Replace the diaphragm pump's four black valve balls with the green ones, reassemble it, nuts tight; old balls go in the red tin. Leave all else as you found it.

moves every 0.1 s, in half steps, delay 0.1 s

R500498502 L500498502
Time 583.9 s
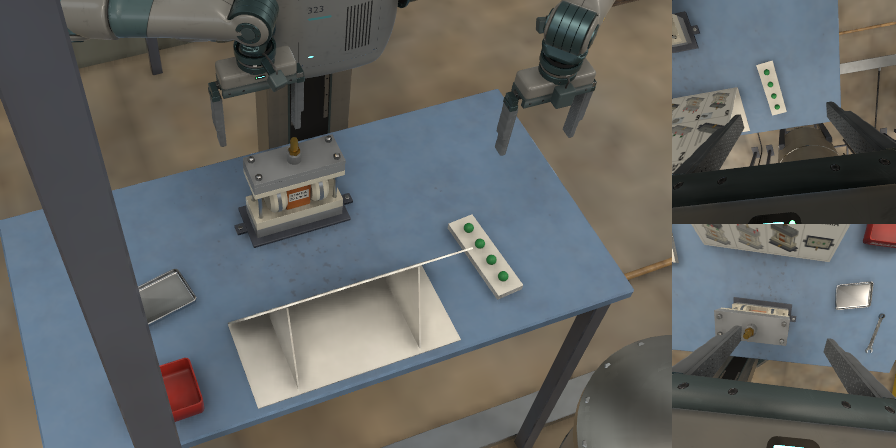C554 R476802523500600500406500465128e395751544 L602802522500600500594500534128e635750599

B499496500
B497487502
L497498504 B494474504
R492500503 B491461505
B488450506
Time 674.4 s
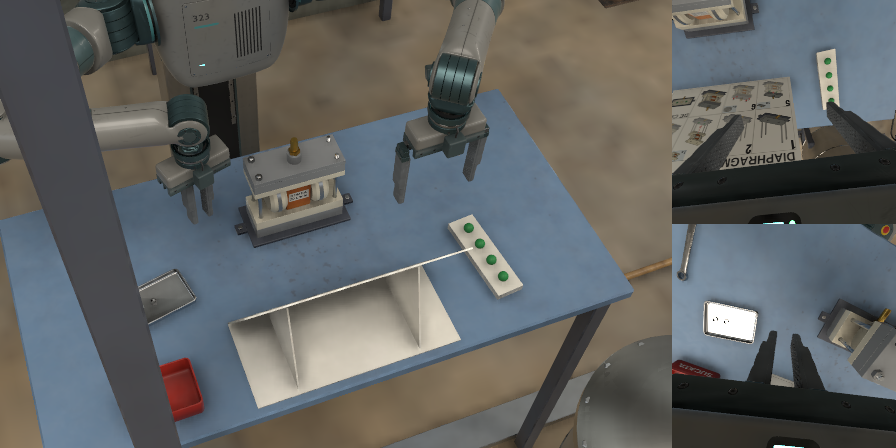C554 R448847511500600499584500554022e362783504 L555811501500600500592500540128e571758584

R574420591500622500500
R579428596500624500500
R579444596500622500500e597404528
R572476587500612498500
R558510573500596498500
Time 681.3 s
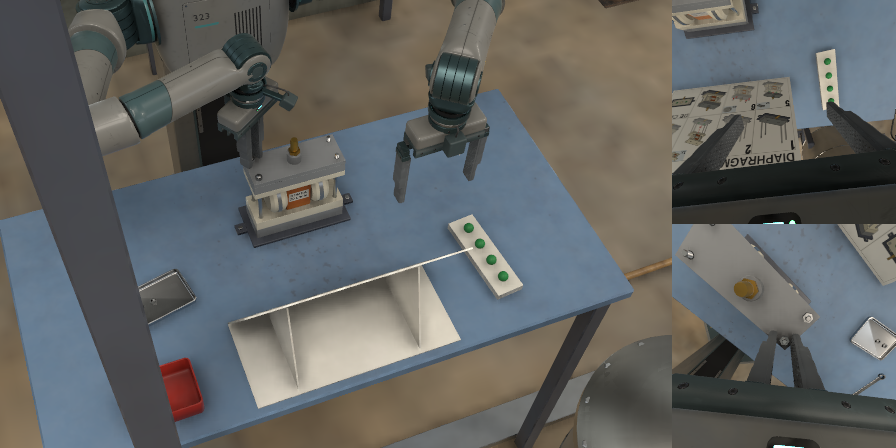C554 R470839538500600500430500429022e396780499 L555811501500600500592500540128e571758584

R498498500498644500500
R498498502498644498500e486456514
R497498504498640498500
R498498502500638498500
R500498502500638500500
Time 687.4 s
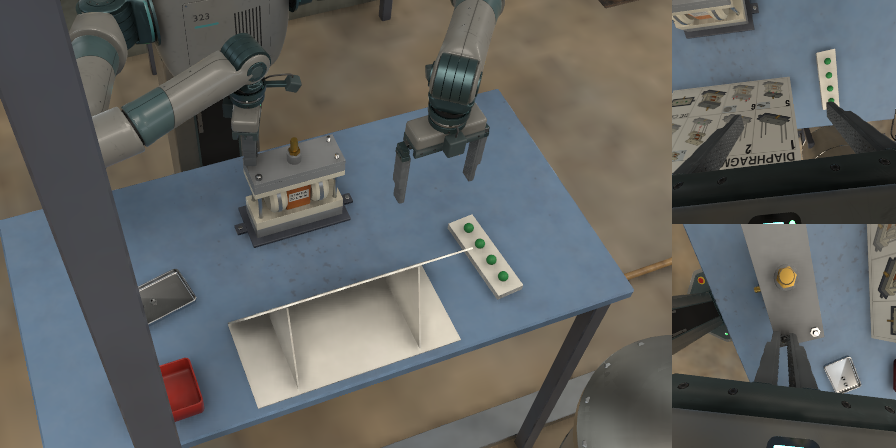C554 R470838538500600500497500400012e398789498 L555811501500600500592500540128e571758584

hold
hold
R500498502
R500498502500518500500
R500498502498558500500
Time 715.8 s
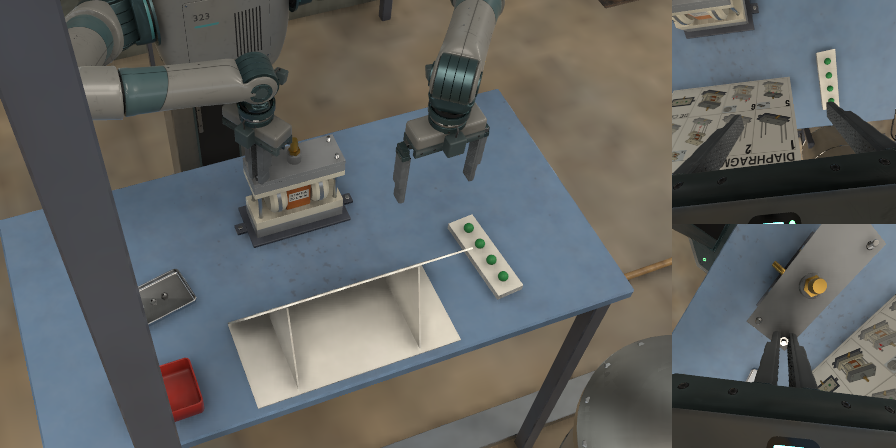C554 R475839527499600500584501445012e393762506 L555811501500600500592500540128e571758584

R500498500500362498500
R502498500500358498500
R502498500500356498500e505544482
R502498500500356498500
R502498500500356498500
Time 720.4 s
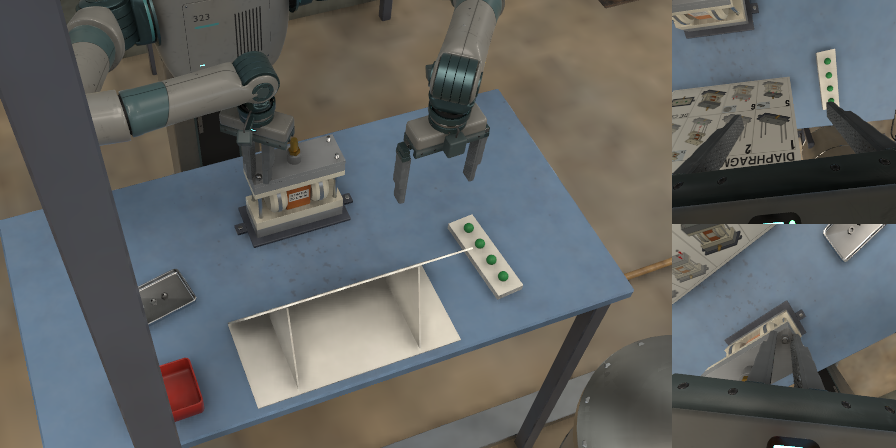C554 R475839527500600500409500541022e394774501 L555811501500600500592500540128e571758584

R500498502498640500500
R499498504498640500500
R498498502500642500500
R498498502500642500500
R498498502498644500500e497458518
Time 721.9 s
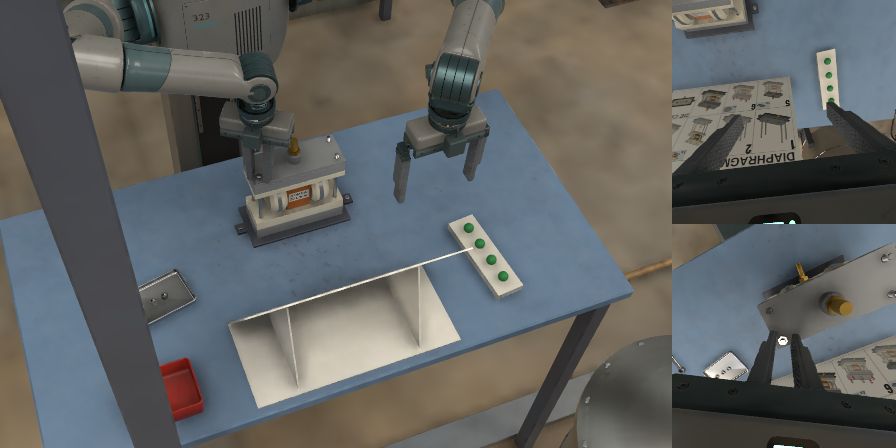C554 R475838527500600500596500471022e394748515 L555811501500600500592500539128e571758584

hold
R498498502500518500500
R498500500500504500485
hold
hold
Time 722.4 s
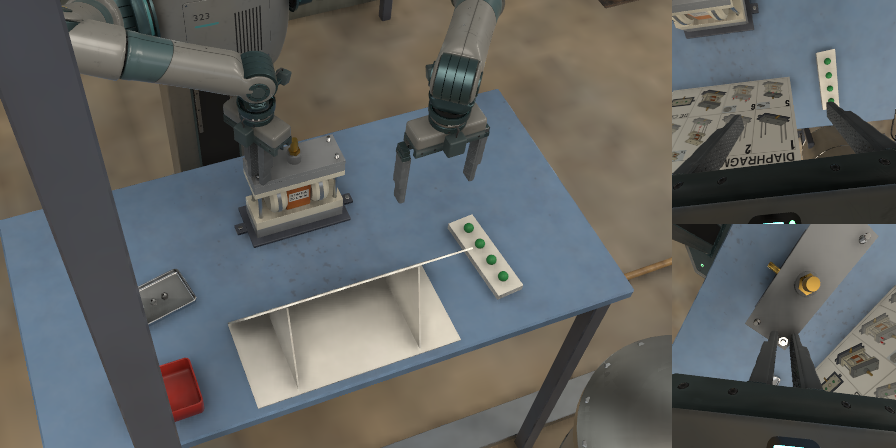C554 R475838527500600500576500435012e395743518 L555811501500600500592500540128e571758584

hold
R500500500500490500500
R500500500500450500500
R500500500500408500500e494538473
R500500500500374498500
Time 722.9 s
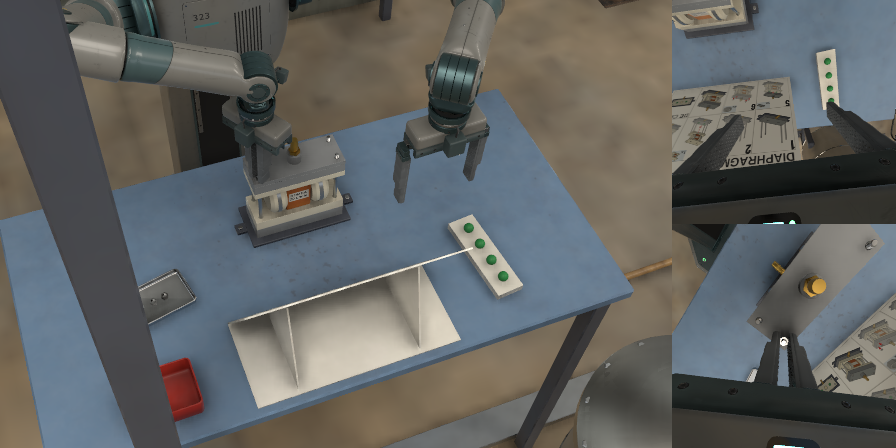C554 R475838527499600500584501445012e395744517 L555811501500600500592500540128e571758584

R500500500500360498500
R500500500500356498500
R502500500500356498500e497556465
R502500500500356498500
R502500500500354498500
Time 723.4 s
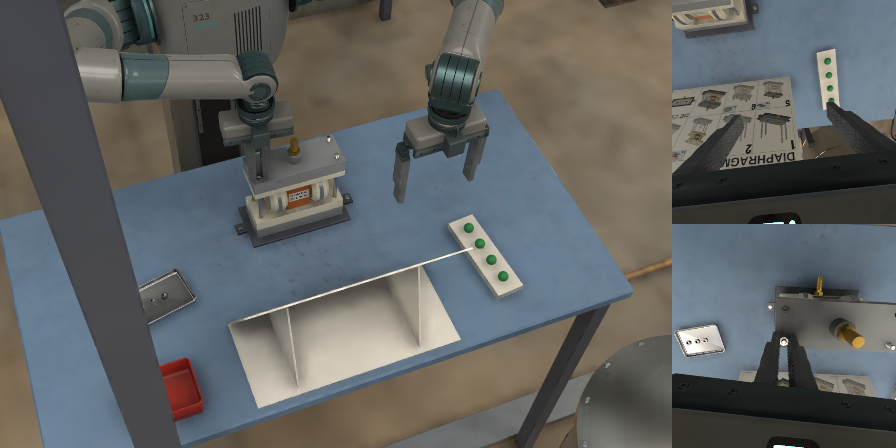C554 R474838527499600500593501537012e393754511 L555811501500600500592500539128e571758584

R504500501502354498500
R504500501502354498500e502552474
R504500501502356498500
R504500501500356498500
R506500503500354498500
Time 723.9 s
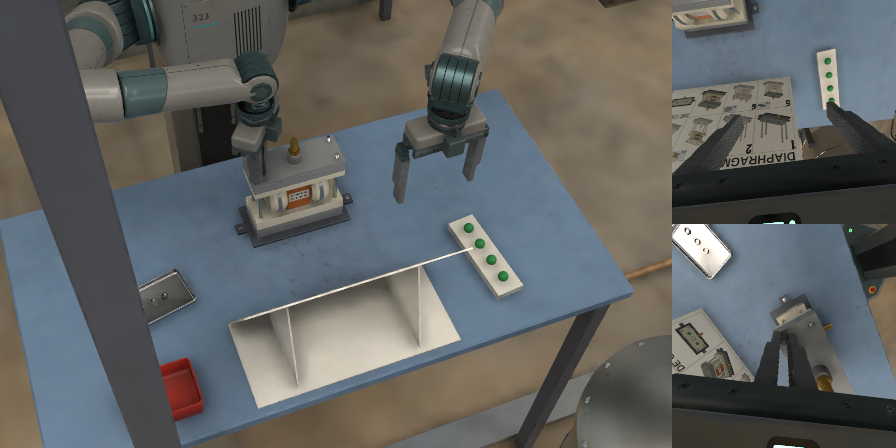C554 R474838527499600500519500598012e393764506 L555811501500600500592500539128e571758584

R506500503500354498500e505548480
R506500503502354498500
R505500505502354498500
R505500505502354498500
R505500505502354498500e506546485
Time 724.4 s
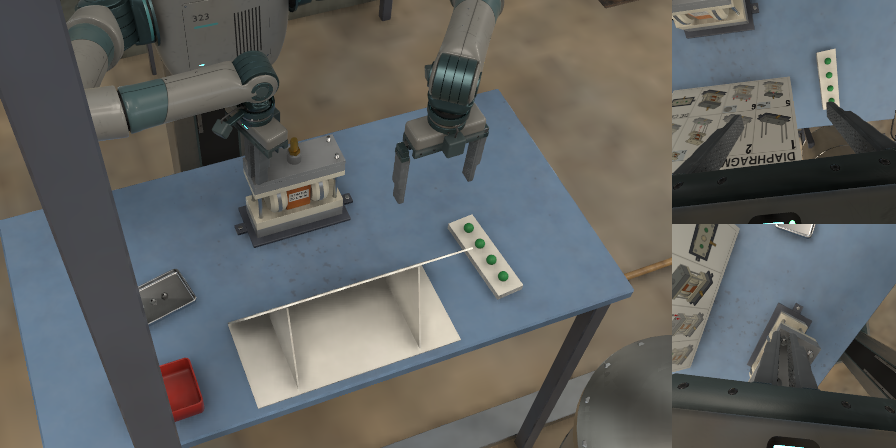C554 R474838526499600499427500568012e394772502 L555811501500600500592500540128e571758584

R505500505502356498500
R503500507502356498500
R503500507502356500500
R503500507502354500500e512540490
R503500507502354500500
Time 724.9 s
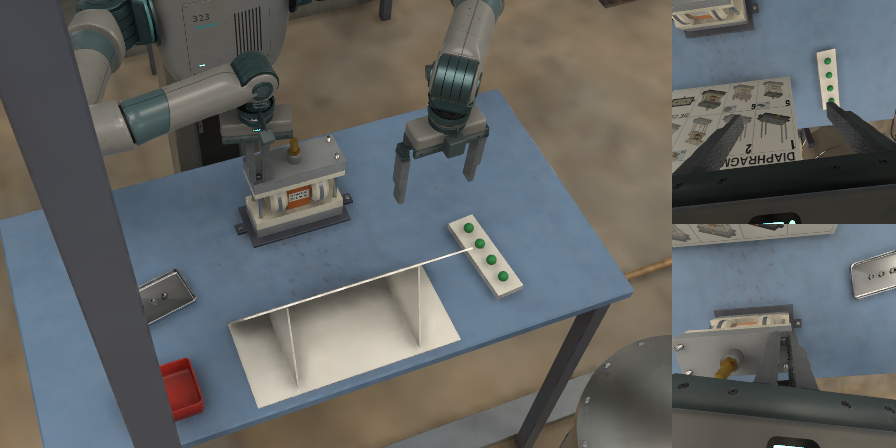C554 R475838526500600499403500475012e395781499 L555811501500600500592500540128e571758584

R501500506502354500500
R501500506502354500500
R501500506502364500500e511542492
R501500506502404500500
hold
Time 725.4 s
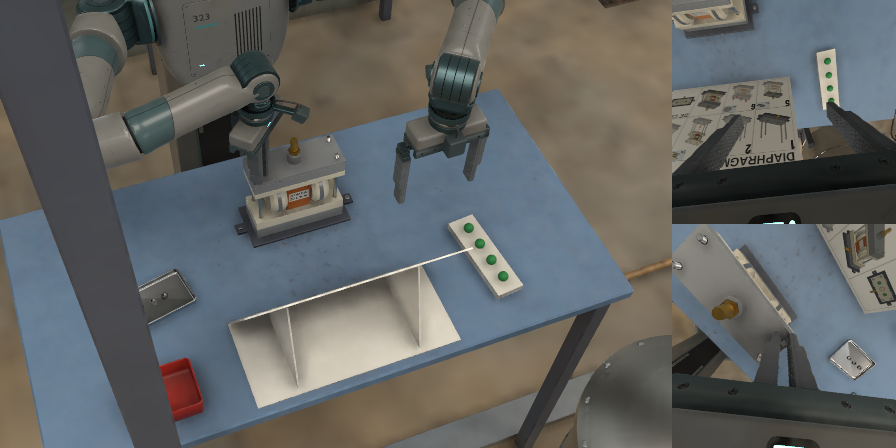C554 R475838526500600499468499405012e398788498 L555811501500600500592500540128e571758584

R499500504502480500500
hold
hold
R499500504500498500510
hold
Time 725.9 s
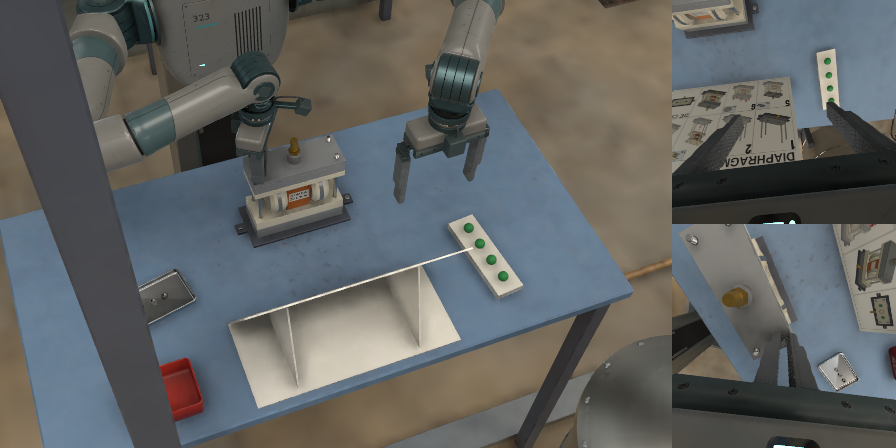C554 R475838526500600500481500402022e398790497 L555811501500600500592500540128e571758584

hold
R498498502500528500500e491468507
R498498502500572500500e482450510
R498496502500612498500
R500498502500632498500
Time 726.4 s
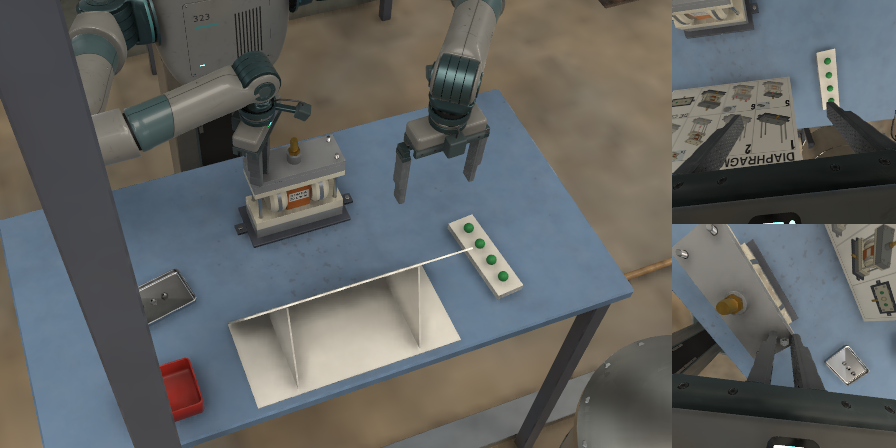C554 R475838526500600500461500408022e397786498 L556811501500600500592500540128e571758584

R500498502500640498500e490462511
R500498502500642500500
R498498502498644500500
R498498502500644500500
R498498502500642500500e494466511
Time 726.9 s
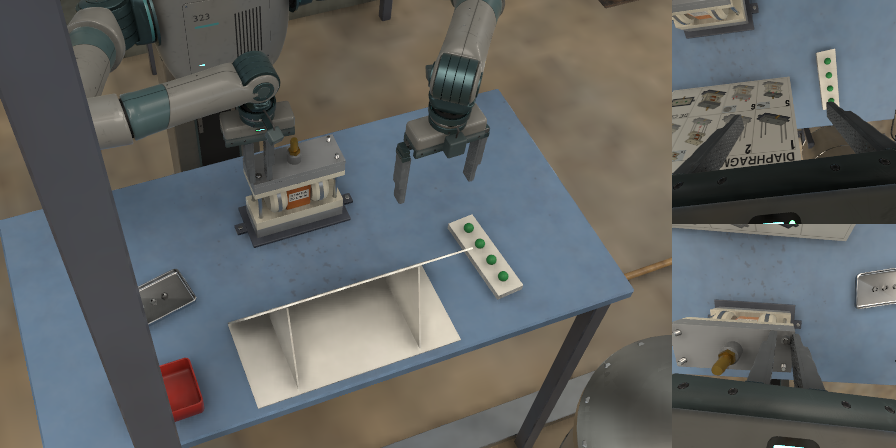C554 R475838527500600500400500491022e395776501 L556811501500600500592500540128e571758584

R498498502500640500500e497474510
R498498502498638500500
R500498502498640500500
R500498502498640500500
R500498502500642500500e496464514
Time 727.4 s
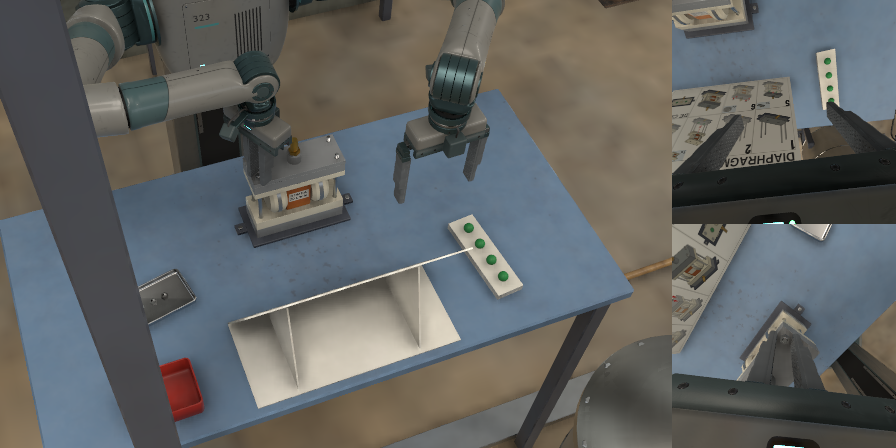C554 R475838527500600500430500571022e394771503 L555811501500600500592500540128e571758584

R498498502500642498500
R498498502498644498500
R498498502498644500500e499456520
R498498502500644500500
R500496502500642500500
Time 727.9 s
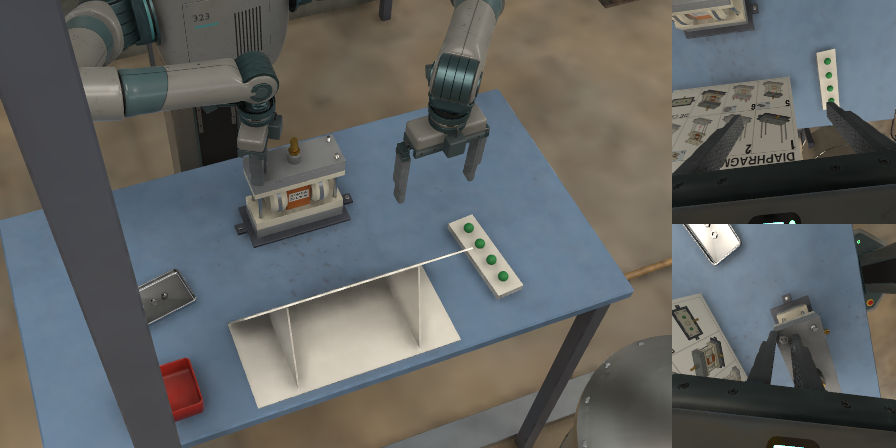C554 R475838526500600500523500597022e393762506 L555811501500600500592500540128e571758584

R500498502500642500500e502454527
R500498502498642500500
R498498502498644500500
R498496502498644500500
R498498502500644500500e511448534
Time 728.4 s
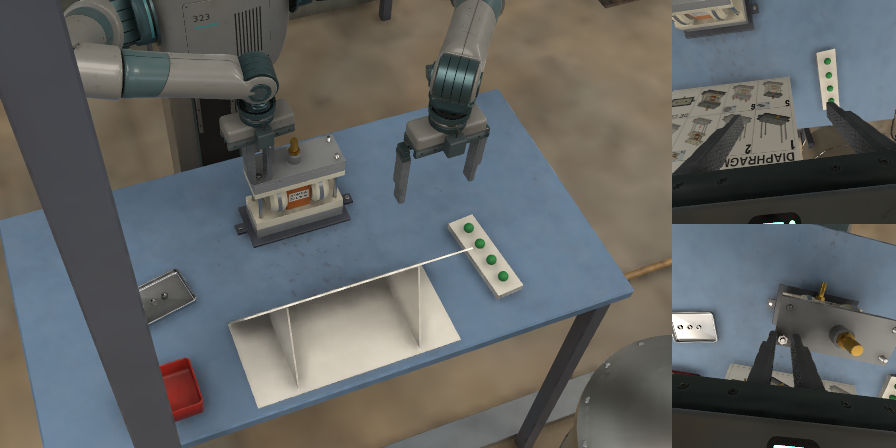C554 R475838527500600500594500533022e394752512 L556811501500600500592500540128e571758584

R500498502500642500500
R500498502500642500500
R498498502498620500500
R498498502498576500500
hold
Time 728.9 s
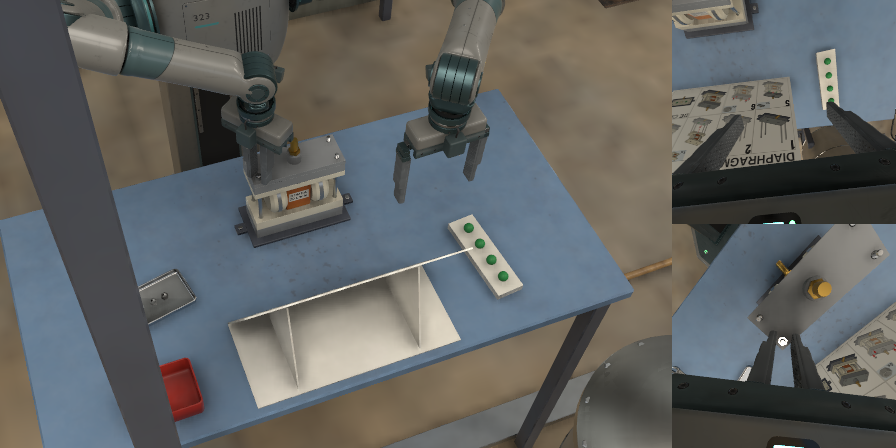C554 R475838527500600500582500442022e396741520 L556811501500600500592500540128e571758584

R498498502500510500500
R498498502500502500484
hold
R500498500
hold
R500498500500476500500
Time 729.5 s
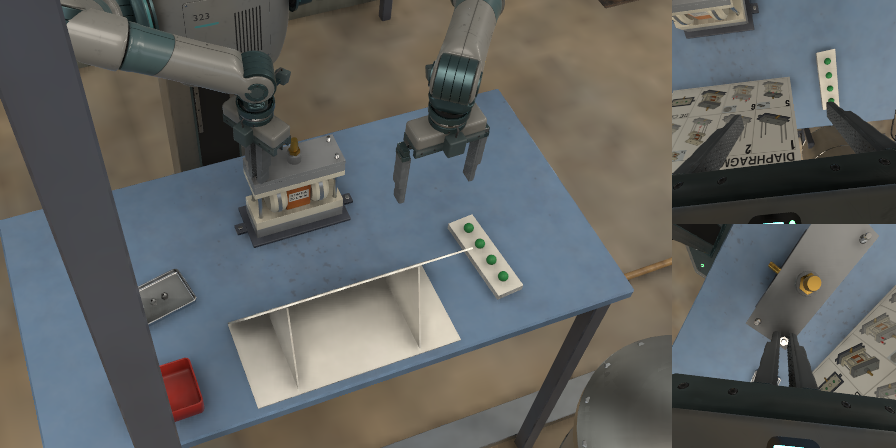C554 R475838527500600500576500435012e396739521 L555811501500600500592500540128e571758584

R500498500500434500500
R500498500500392500500
R500498500500368500500e490556458
R502498500500358500500
R502498500500356498500
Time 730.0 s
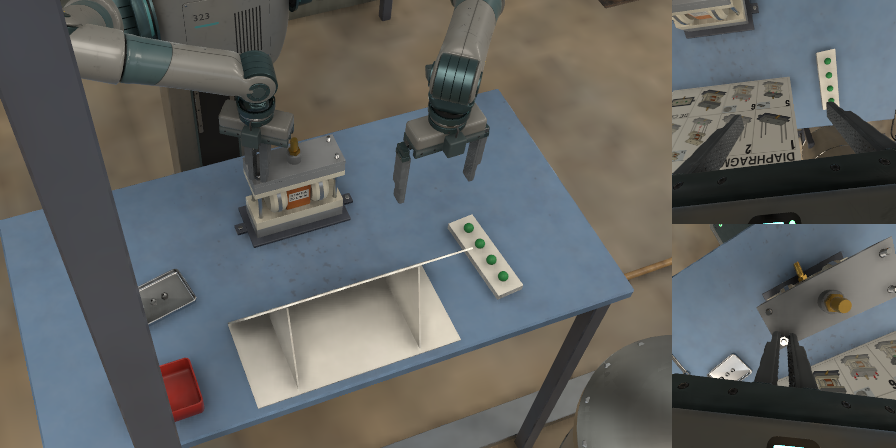C554 R475838527499600500599501486012e395745517 L555811501500600500592500540128e571758584

R502498500502356498500e494558461
R502498500502356498500
R502498500502356498500
R504498501500354498500
R504498501500354498500e500554472
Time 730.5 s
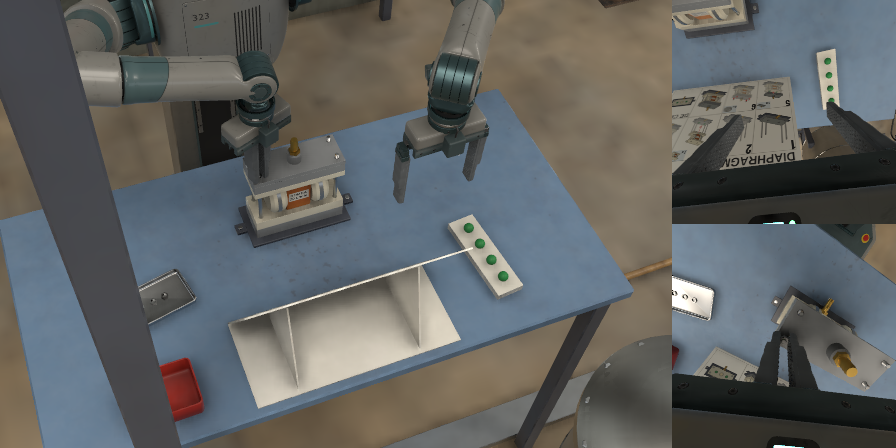C554 R474838527499600500565501576012e393755510 L555811501500600500592500539128e571758584

R504498503500354498500
R504498503502356498500
R504498503502356498500e501550478
R504498503502356498500
R504498503502354498500
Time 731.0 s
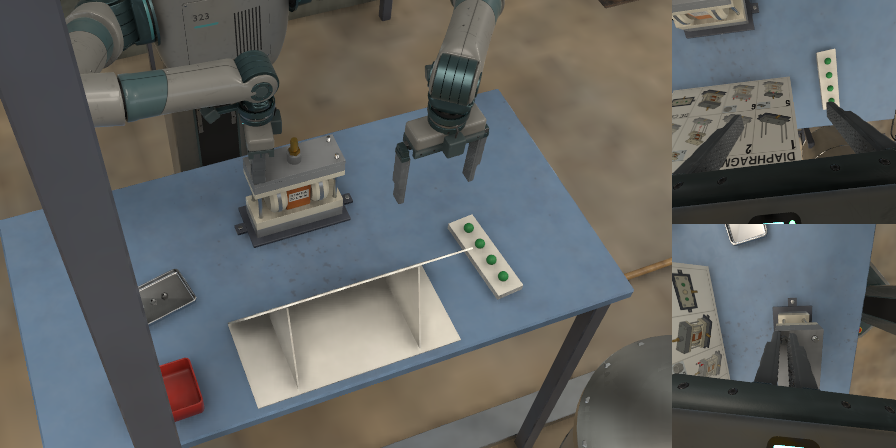C554 R474838526499600500471500596012e394765505 L555811501500600500592500540128e571758584

R503498505502354498500e505550480
R503498505502354498500
R503498505502356498500
R503498505502356500500e508546485
R503498505502356500500
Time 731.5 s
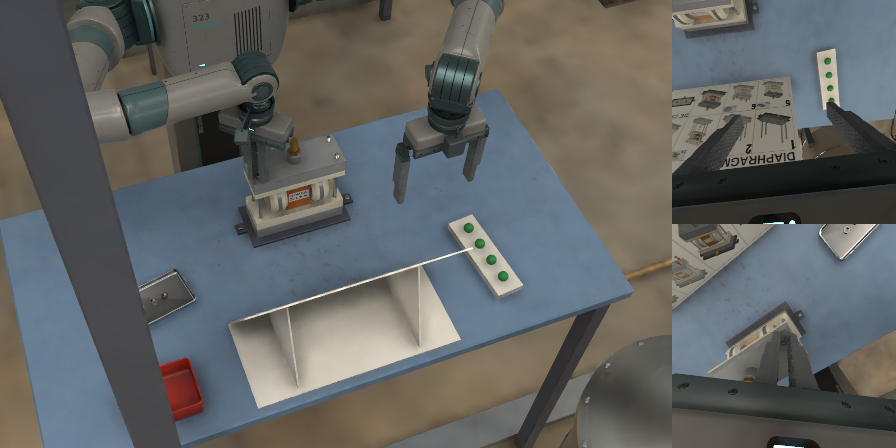C554 R475838526500600500401500516012e395776501 L555811501500600500592500540128e571758584

R503498505502354500500e510542487
R503498505502354500500
R501498504502354498500
R501498504502356498500e508544489
R501498504502356498500
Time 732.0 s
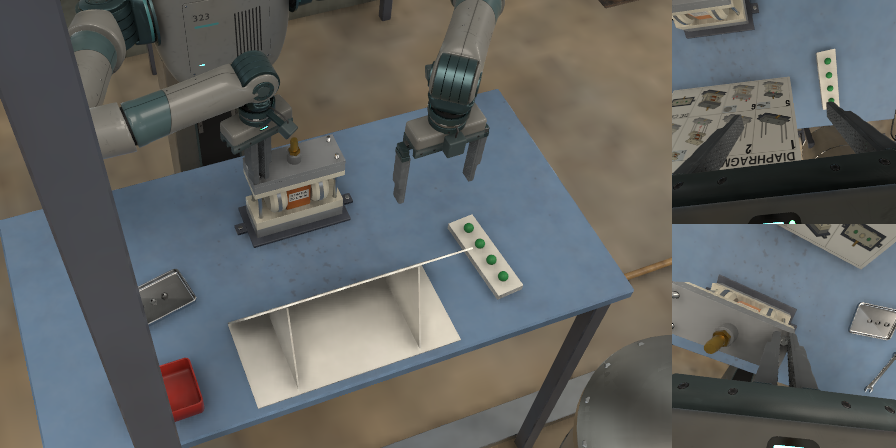C554 R475838526500600500426500432012e396782499 L555811501500600500592500539128e571758584

R501498504500378500500
R501498504500422500500
R501498504500462500500
hold
hold
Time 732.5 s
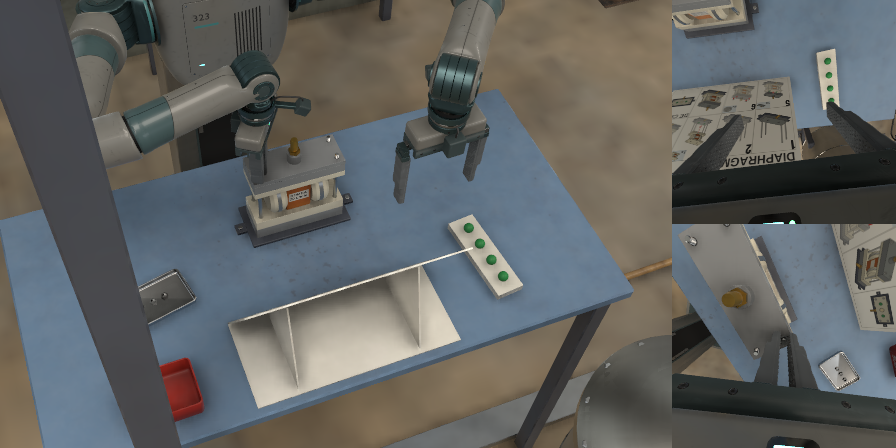C554 R475838526500600500481500402012e398788498 L555811501500600500592500540128e571758584

hold
R499498504500500498510
hold
hold
hold
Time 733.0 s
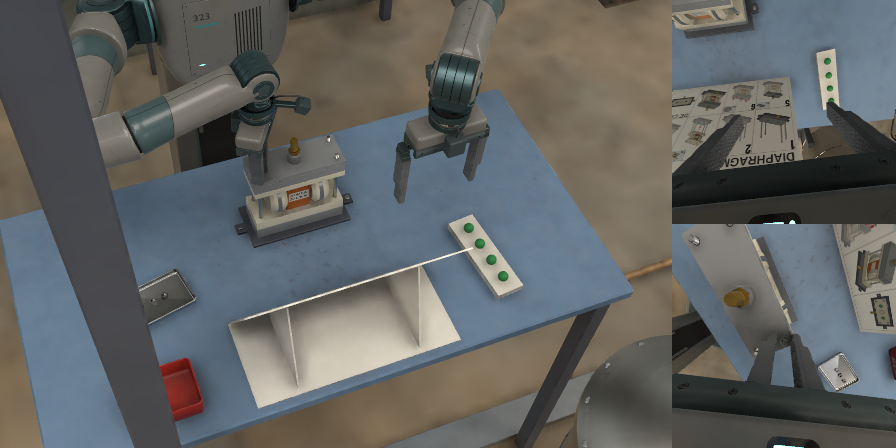C554 R475838527500600500482500402022e398788498 L556811501500600500592500540128e571758584

R500500502500506500500
R500500502500544500500e497484504
R500500502500588500500
R498498502500622500500
R498496502500636500500
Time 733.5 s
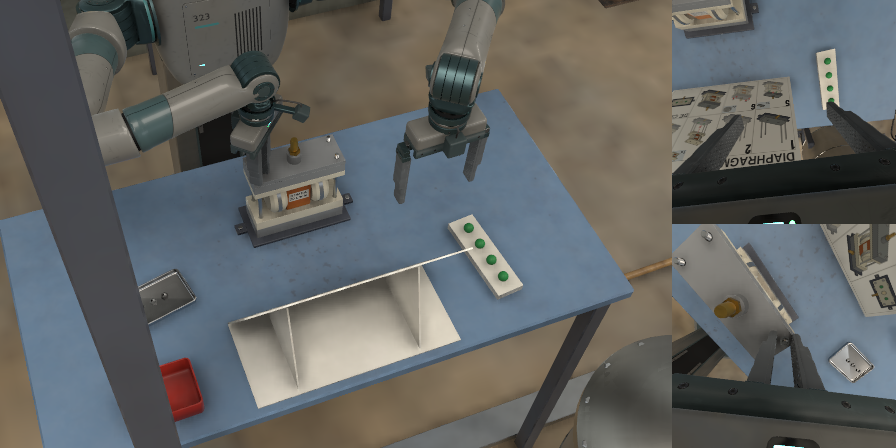C554 R475838527500600500455500411022e397786498 L556811501500600500592500540128e571758584

R498498502500642500500e493466509
R500498502500644500500
R500498502500644500500
R500498502500642500500e492464511
R498498502500642500500
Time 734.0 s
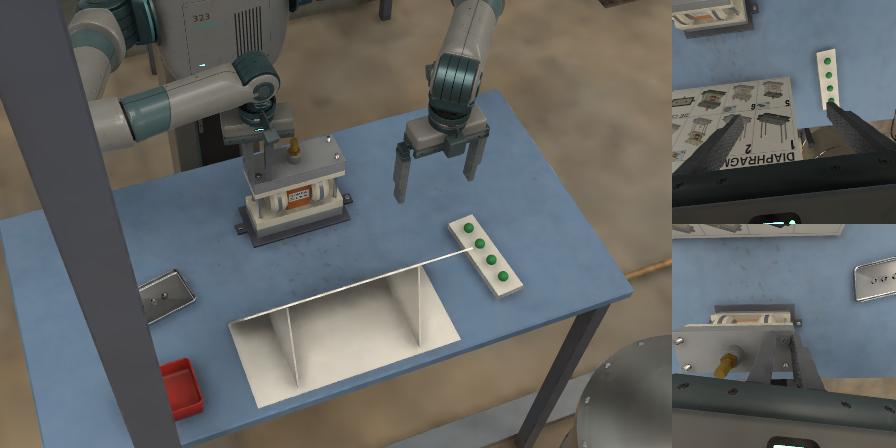C554 R475838527500600500400500499022e395777500 L555811501500600500592500540128e571758584

R498498502498642500500
R498496502498644500500e494460513
R498498502498644500500
R498498502500644500500
R500498502500642498500e495460518
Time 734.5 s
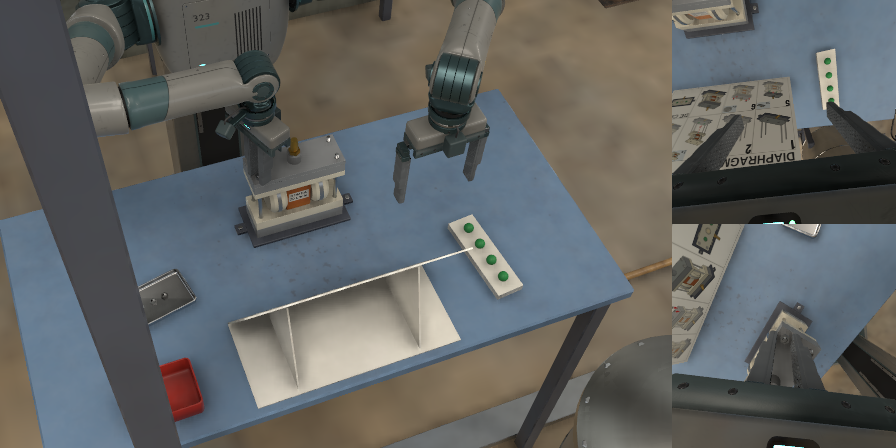C554 R475838527500600500437500578022e394770503 L555811501500600500592500539128e571758584

R500498502500642498500
R500496502498642500500
R497498504498644500500
R498498502498644500500e503454523
R498498502500644500500
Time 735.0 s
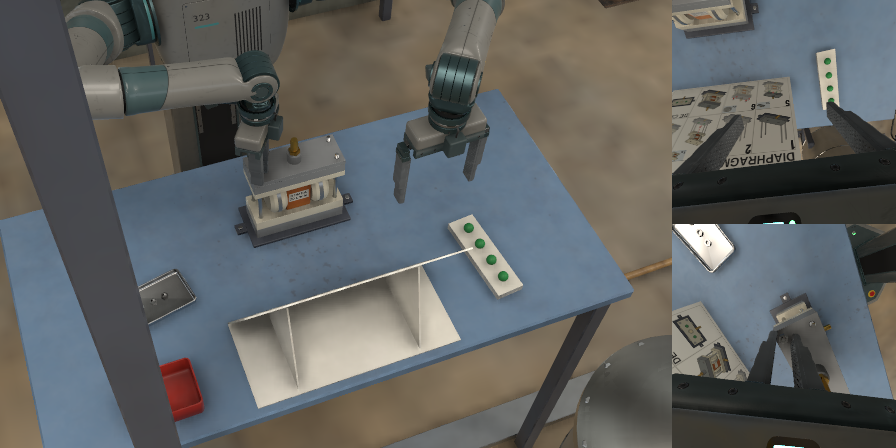C554 R475838527500600500532500595022e393762507 L555811501500600500592500540128e571758584

R498498502500642500500
R500498502500642500500e504452529
R500498502498644500500
R500496500498644500500
R498496502498644500500
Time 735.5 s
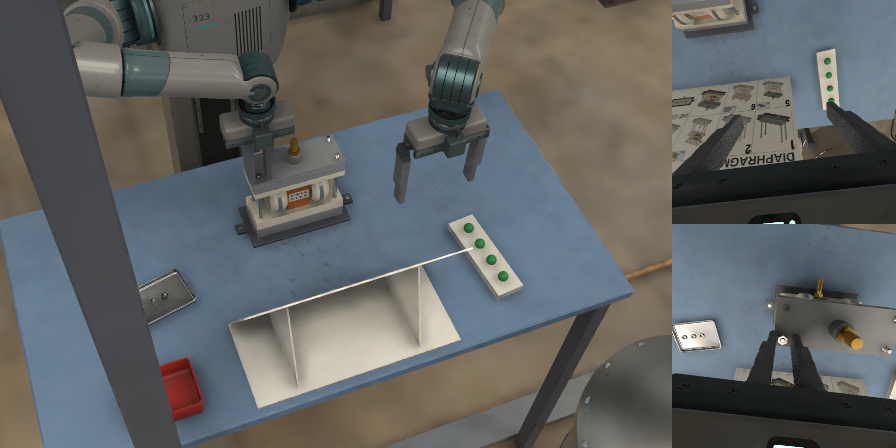C554 R475838527500600500599500513022e394749514 L556811501500600500592500540128e571758584

R498498502500642500500e513448538
R498498502500636500500
R498498502500598500500
hold
R498498502500520500500
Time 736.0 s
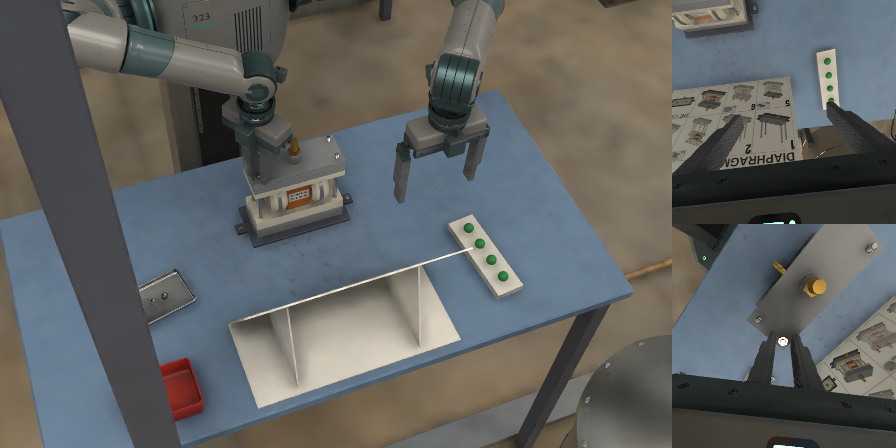C554 R475838527500600500579500439022e395741520 L556811501500600500592500540128e571758584

R498498500500506500484
hold
hold
R500498500
R500498500498492500500
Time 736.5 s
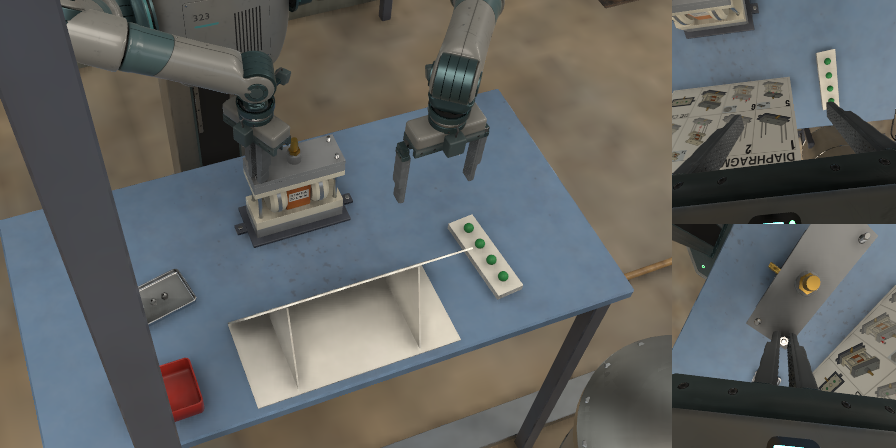C554 R475838527500600501576501435012e396740521 L555811501500600500592500540128e571758584

R500498500498454500500
R500498500500410500500
R500498500500376500500
R500498500500362498500
R502498500500358498500e492558458
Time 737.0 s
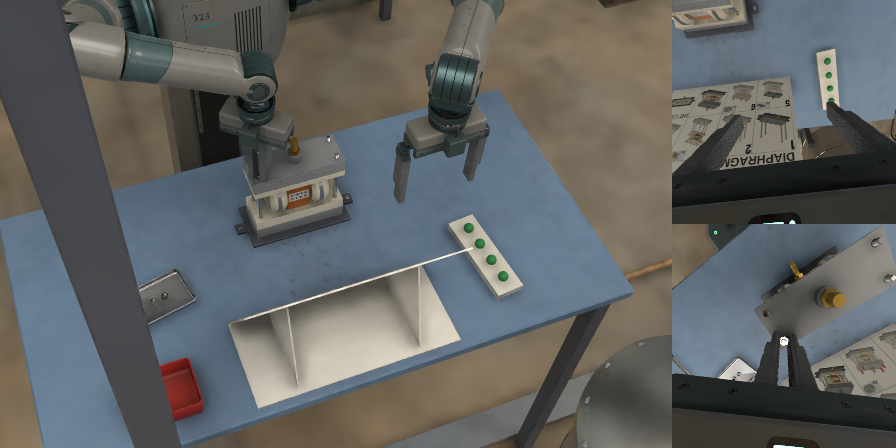C554 R475838527499600500597501477012e395744517 L555811501500600500592500540128e571758584

R502498500500356498500
R502498500500356498500
R502498500500354498500e497556467
R502498500502354498500
R504498501502354500500
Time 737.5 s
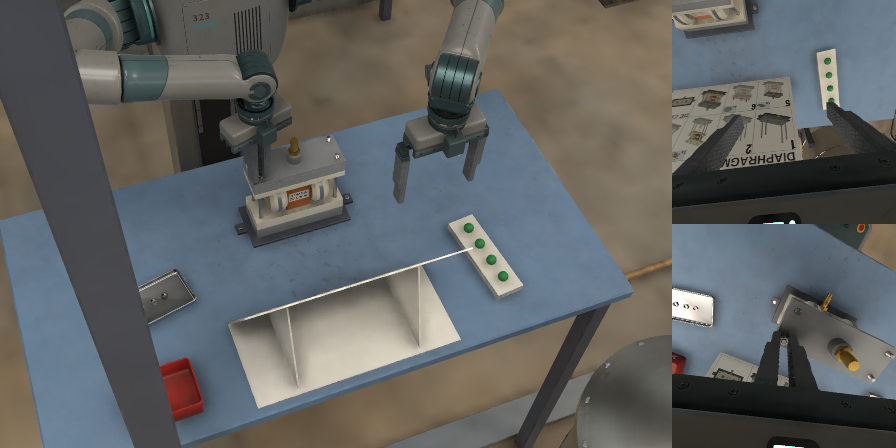C554 R474838527499600500572501569012e393755510 L555811501500600500592500539128e571758584

R504498501502356498500e502554472
R504498503500356498500
R504498503500356498500
R504498503500354498500
R504498503502354498500e505550480
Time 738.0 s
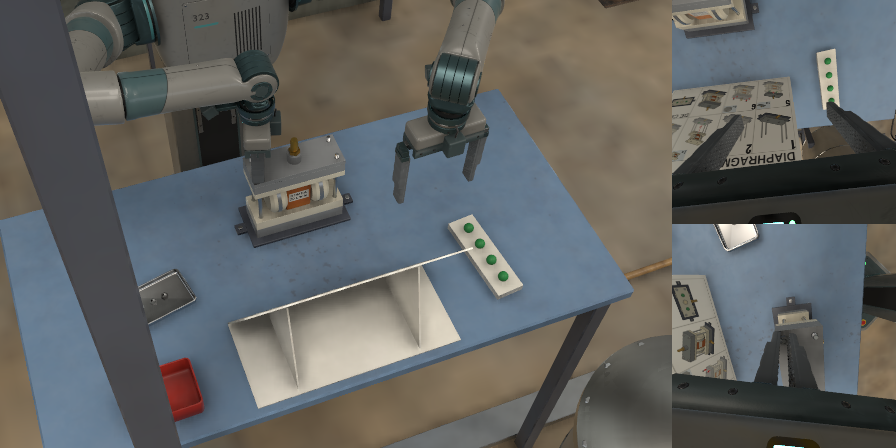C554 R474838526499600500480500598012e393765505 L555811501500600500592500539128e571758584

R504498503502354498500
R503498505502356498500
R503498505502356498500e507546483
R503498505502356498500
R503498505502354498500
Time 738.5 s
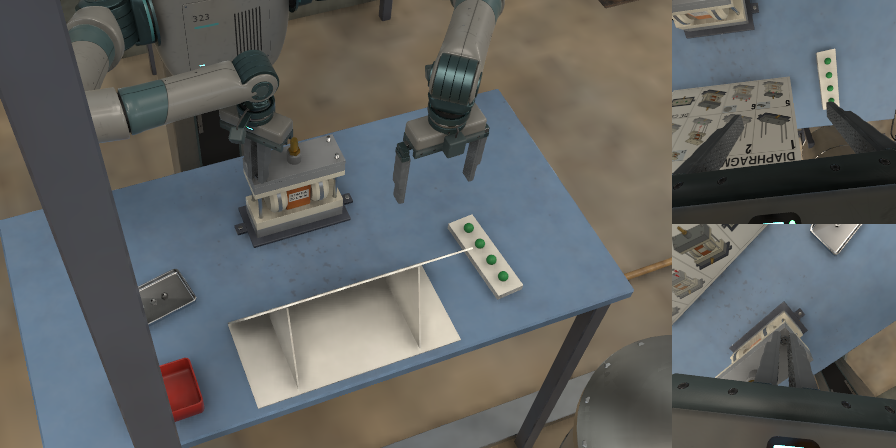C554 R474838526500600499407500536012e394774502 L555811501500600500592500539128e571758584

R503498505502354500500e510548485
R503498505502354500500
R503498505502356500500e512540490
R501498506502356500500
R501498504502356500500
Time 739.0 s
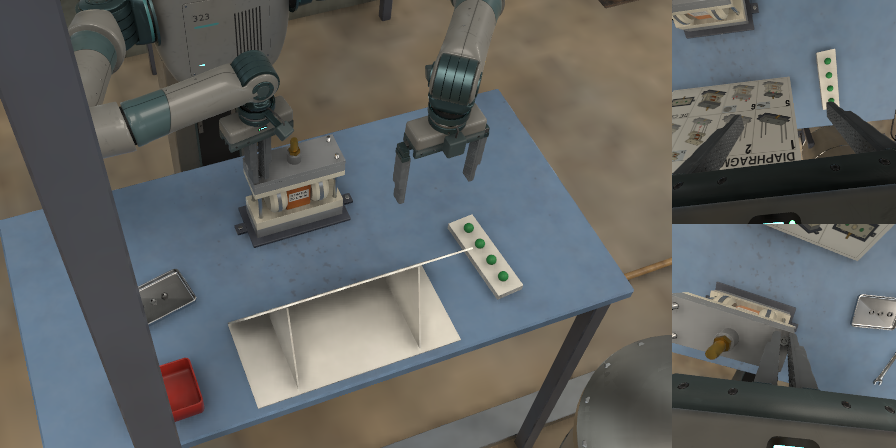C554 R475838526500600500420500440012e396782499 L555811501500600500592500540128e571758584

R501500504502362498500e507540491
R501500504500400498500
R501500504500442498500
hold
hold
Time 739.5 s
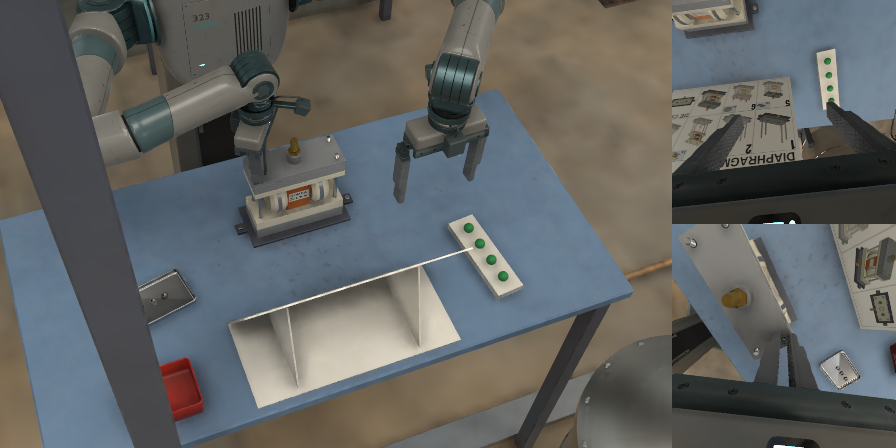C554 R475838526500600500480500402012e397787498 L555811501500600500592500540128e571758584

hold
hold
R499500504500500500510
hold
hold
R500498502
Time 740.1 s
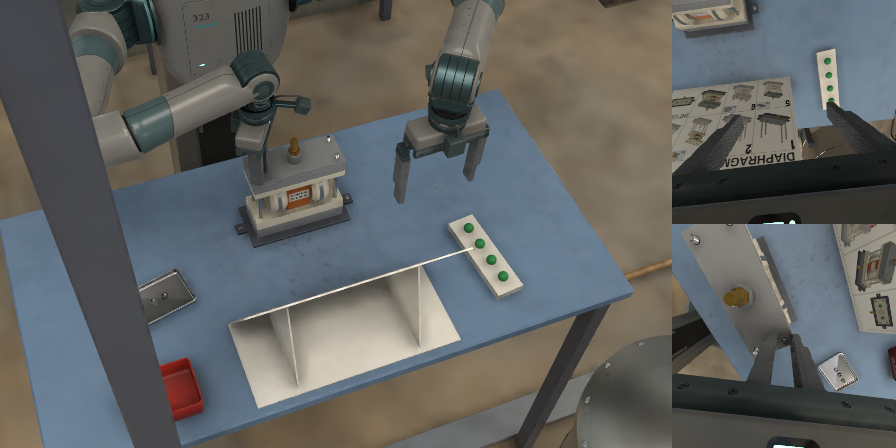C554 R475838527500600500482500402022e398788498 L555811501500600500592500540128e571758584

R500498502500524500500
R500498502500566500500
R498498502500608500500
R498498502500632500500e489470507
R498498502498640500500
